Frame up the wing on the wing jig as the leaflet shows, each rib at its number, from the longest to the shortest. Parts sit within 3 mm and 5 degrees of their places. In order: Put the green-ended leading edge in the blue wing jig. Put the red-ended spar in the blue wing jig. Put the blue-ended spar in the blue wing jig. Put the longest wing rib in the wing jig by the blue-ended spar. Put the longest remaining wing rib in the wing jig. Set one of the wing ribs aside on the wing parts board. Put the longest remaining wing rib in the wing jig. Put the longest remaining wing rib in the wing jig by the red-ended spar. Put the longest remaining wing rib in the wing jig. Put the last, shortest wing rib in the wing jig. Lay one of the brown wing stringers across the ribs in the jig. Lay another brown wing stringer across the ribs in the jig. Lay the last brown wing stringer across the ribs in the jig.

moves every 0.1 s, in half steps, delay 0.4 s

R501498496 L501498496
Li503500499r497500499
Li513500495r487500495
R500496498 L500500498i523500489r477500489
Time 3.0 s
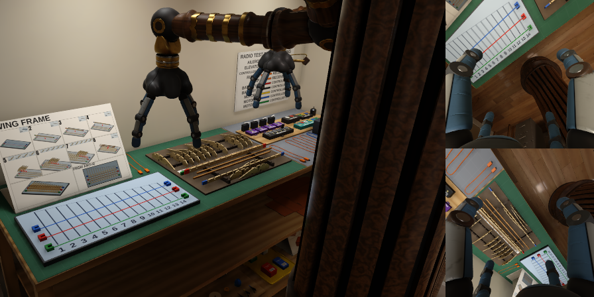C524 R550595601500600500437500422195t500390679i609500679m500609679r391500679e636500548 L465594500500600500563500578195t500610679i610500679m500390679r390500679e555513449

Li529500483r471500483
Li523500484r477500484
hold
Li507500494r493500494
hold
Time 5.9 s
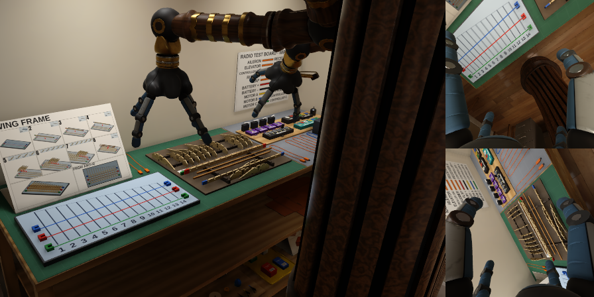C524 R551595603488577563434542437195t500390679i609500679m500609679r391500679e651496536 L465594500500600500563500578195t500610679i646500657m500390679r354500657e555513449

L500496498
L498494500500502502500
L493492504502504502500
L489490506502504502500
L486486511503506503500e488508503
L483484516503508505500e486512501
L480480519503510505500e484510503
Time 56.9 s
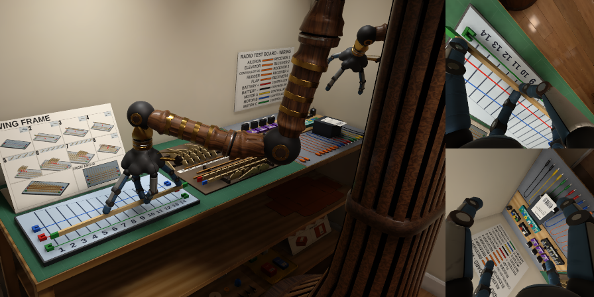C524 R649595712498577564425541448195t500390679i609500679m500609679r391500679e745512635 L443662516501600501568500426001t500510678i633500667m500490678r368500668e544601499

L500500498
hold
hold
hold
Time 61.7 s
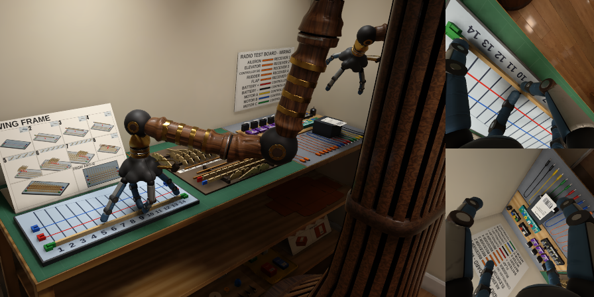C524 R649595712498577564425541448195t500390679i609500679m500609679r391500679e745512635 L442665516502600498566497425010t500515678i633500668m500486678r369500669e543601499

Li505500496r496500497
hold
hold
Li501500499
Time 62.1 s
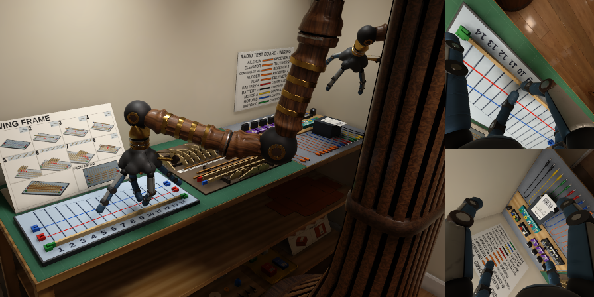C524 R649595712498577564425541448195t500390679i609500679m500609679r391500679e745512635 L442660516502600497566497425012t500516679i642500661m500484679r357500660e542601499

L499502496
hold
hold
hold
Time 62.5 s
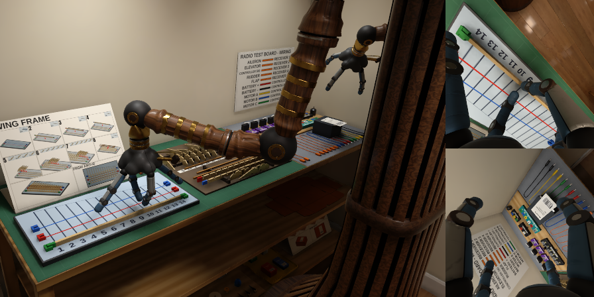C524 R649595712498577564425541448195t500390679i609500679m500609679r391500679e745512635 L442660516502600497566497425013t500516679i646500657m500484679r354500657e542601499

L500488500t500498499m500502499
L505476503t500494497i497500503m500508496r502500502
L518472518t500498499i499500500m500502499r501500500
L537476537t500495497i497500503m500508496r503500502
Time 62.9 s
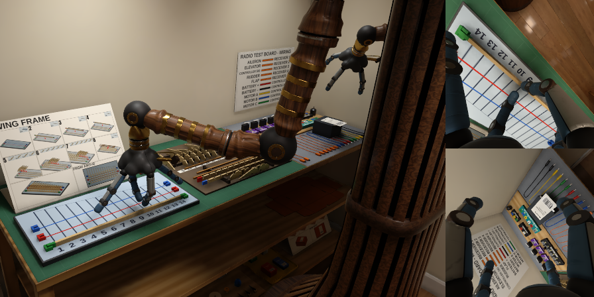C524 R649595712498577564425541448195t500390679i609500679m500609679r391500679e745512635 L442660516502600497566497425013t500516679i646500657m500484679r354500657e542601499

L556484557t500492495i494500505m500513492r505500505
L569494573t500490494i493500506m500514491r507500505
L578500583500500498500t500493496i492500506m500510494r507500505
L585500588499500496500t500499500i489500508m500501500r508500506
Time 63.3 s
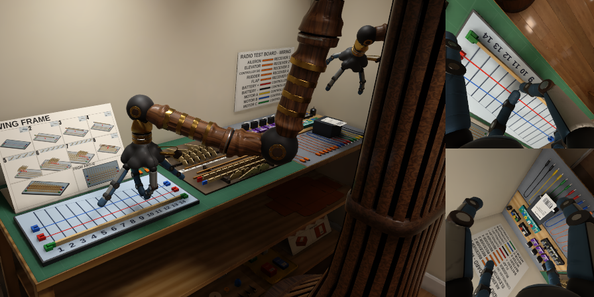C524 R649595712498577564425541448195t500390679i609500679m500609679r391500679e745512635 L446655521502600498567497425004t500512677i642500661m500488676r358500661e545601499

L585500590499500496500t500505503i493500505m500494504r508500505
L583500590497500497500t500507504i513500489m500491505r488500490
L585502590t500505503r485500488
L585502590499500496500m500496503r486500489
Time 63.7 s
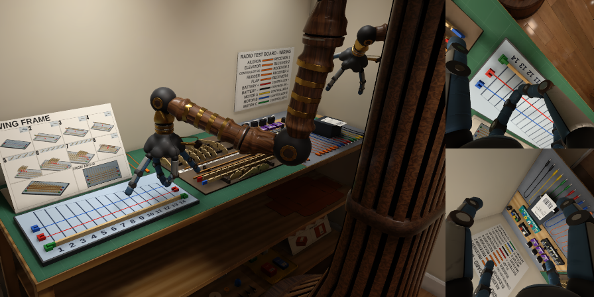C524 R649595712498577564425541448195t500390679i609500679m500609679r391500679e745512635 L463654539502600497567496426000t500509675i633500668m500493674r366500668e555602501

L585500590499500496500i509500492m500499501r494500495
L583500590499500496500i503500497
L583500590499500494500i503500497
L585500590i505500496
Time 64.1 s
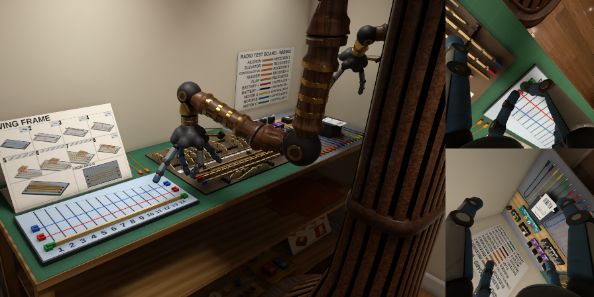C524 R649595712498577564425541448195t500390679i609500679m500609679r391500679e745512635 L482654559504600494567493426010t500515679i640500663m500485679r356500659e561602502

L583498590499500496500i505500496
L583500590499502496500
L583500590499502496500i504500497
L585498590499500496500
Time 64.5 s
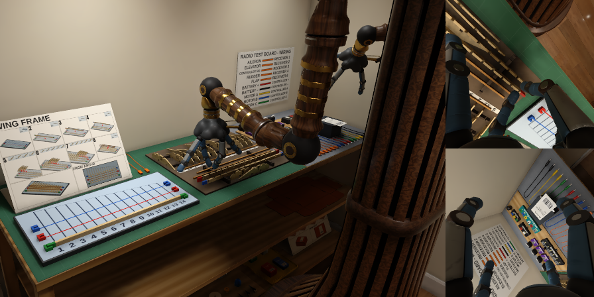C524 R649595712498577564425541448195t500390679i609500679m500609679r391500679e745512635 L501654580506599492567490426010t500515679i640500663m500485679r354500657e559602504

L583498588e446488545
L579500587
L568504575
L559508563503500495500
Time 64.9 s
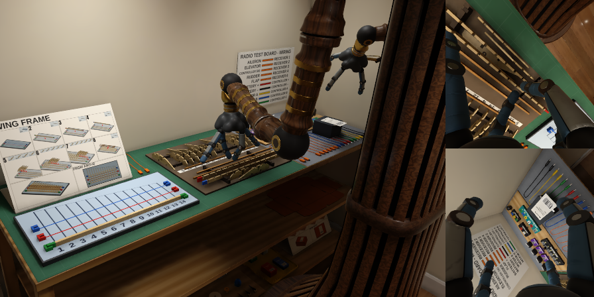C524 R649595712498577564425541448195t500390679i609500679m500609679r391500679e745512635 L520654600507599489566487426010t500515679i646500658m500485679r354500657e550601511

L538518541
L517524521
L506520507
L500512500
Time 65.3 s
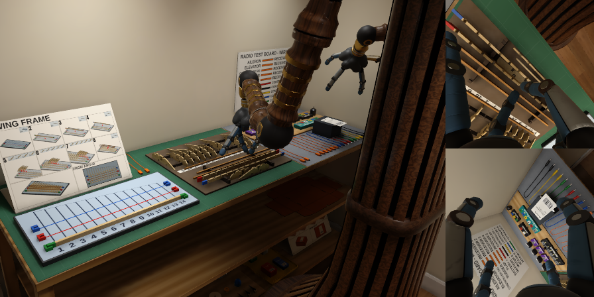C524 R649595712498577564425541448195t500390679i609500679m500609679r391500679e745512635 L536655617508599488566486426010t500515679i645500658m500485679r354500657e541598522

L498506498
hold
hold
hold
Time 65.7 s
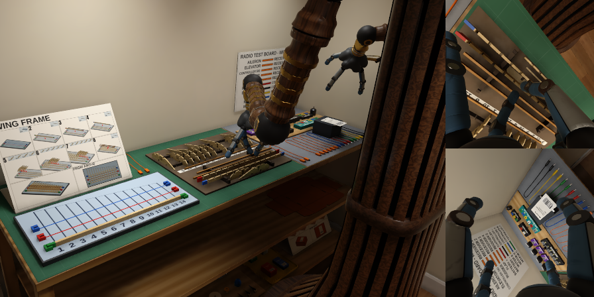C524 R649595712498577564425541448195t500390679i609500679m500609679r391500679e745512635 L539660620509599489566486426010t500515679i645500658m500485679r354500657e541597524

hold
hold
L499496496
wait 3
L500516498
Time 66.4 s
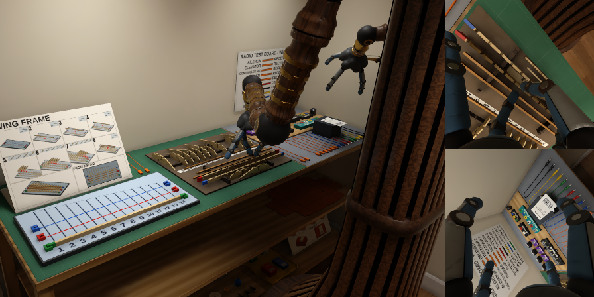C524 R649595712498577564425541448195t500390679i609500679m500609679r391500679e745512635 L538660620509599490566486426010t500515679i645500658m500485679r354500657e541597524

L498530500
L498530498
L500520498
L502514498
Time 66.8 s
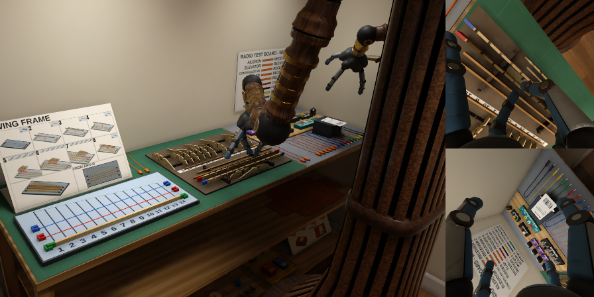C524 R649595712498577564425541448195t500390679i609500679m500609679r391500679e745512635 L538661620509599490566486426010t500515679i645500658m500485679r354500657e541597524

L500508498
L499504496
hold
hold
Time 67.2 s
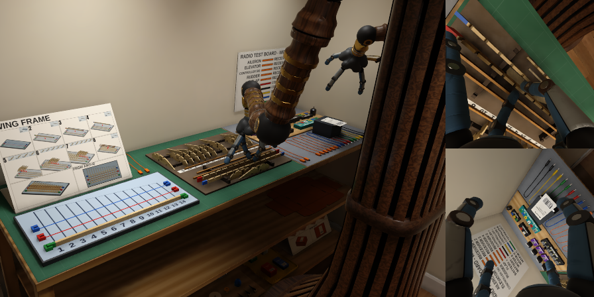C524 R649595712498577564425541448195t500390679i609500679m500609679r391500679e745512635 L538667621509599490566486426010t500515679i645500658m500485679r354500657e541597524

hold
Lt500495500m500504500
hold
Lt500495500m500505500
Lt500496500m500503500
Lt500488492i499500501m500517489r503500502
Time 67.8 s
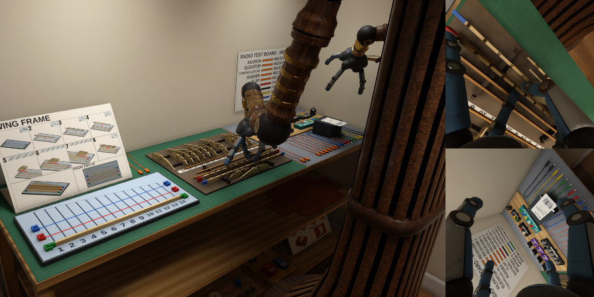C524 R649595712498577564425541448195t500390679i609500679m500609679r391500679e745512635 L538667620509599490566486426009t500515679i645500658m500486679r354500657e541597524

Lt500477483i496500504m500533474r506500505
Lt500470475i492500507m500543461r508500506
Lt500471477i491500507m500541463r508500506
L500498498t500471478i492500506m500541464r508500506
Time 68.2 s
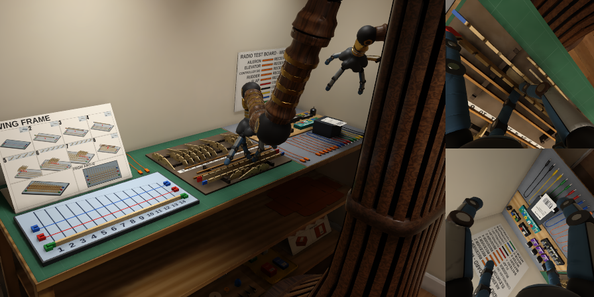C524 R649595712498577564425541448195t500390679i609500679m500609679r391500679e745512635 L538667620509599490566486426002t500511680i645500658m500488680r354500657e541597524

Li492500506r508500506
L500492498i492500506
L500480498
L493462495r508500505
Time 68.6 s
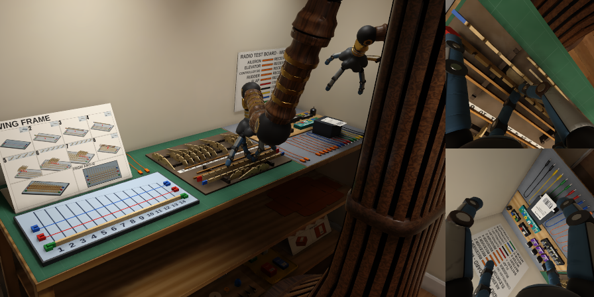C524 R649595712498577564425541448195t500390679i609500679m500609679r391500679e745512635 L538667620509599490566486426000t500509678i638500664m500490678r362500663e541597524

L483448487
L462450467
L438468442
L418484424500500502500
